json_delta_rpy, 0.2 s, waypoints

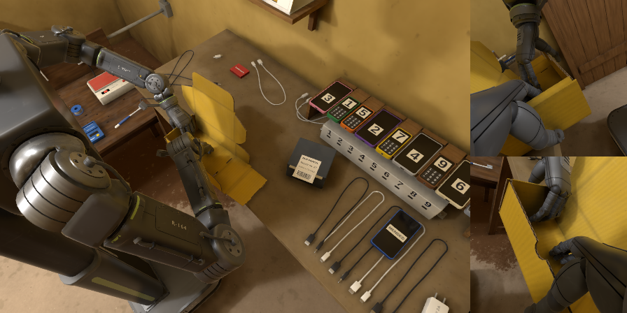R 336 -29 872, -13 -7 -99, 78 60 -15, 81, tips 13 -7 103, 18 89 104, 4 90 105, -10 90 102, -23 88 86. L 353 98 869, -18 -15 -97, -16 98 -12, 25, tips 13 -19 104, 18 -60 105, 3 -54 106, -11 -56 102, -24 -53 91. Base. Camera 167 -533 1668, 29 46 -84, 77 -64 -9

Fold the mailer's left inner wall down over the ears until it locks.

{"right": {"position": {"x": -5.2, "y": -1.2, "z": -14.3}, "rotation": {"roll": -1.4, "pitch": 3.8, "yaw": 0.7}, "grip": 0.86, "thumb": {"thumb_x": -0.8, "thumb_y": 0.3, "thumb_z": 0.1}, "index": {"index_x": 0.1, "index_y": 0.0, "index_z": 0.0}, "middle": {"middle_x": 4.7, "middle_y": -11.0, "middle_z": 3.4}, "ring": {"ring_x": 0.1, "ring_y": 0.3, "ring_z": -0.1}, "little": {"little_x": 0.1, "little_y": 0.2, "little_z": 0.0}}, "left": {"position": {"x": -0.8, "y": 7.0, "z": -3.5}, "rotation": {"roll": -0.2, "pitch": 0.2, "yaw": -0.1}, "grip": 0.00, "thumb": {"thumb_x": 3.5, "thumb_y": -34.2, "thumb_z": -13.6}, "index": {"index_x": -1.0, "index_y": 18.2, "index_z": -5.7}, "middle": {"middle_x": 1.0, "middle_y": 8.9, "middle_z": -4.7}, "ring": {"ring_x": 0.0, "ring_y": 4.0, "ring_z": -1.1}, "little": {"little_x": 1.0, "little_y": 1.0, "little_z": 0.1}}, "base": {"forward": 0.2, "left": 0.1, "turn_left": 0.0}}
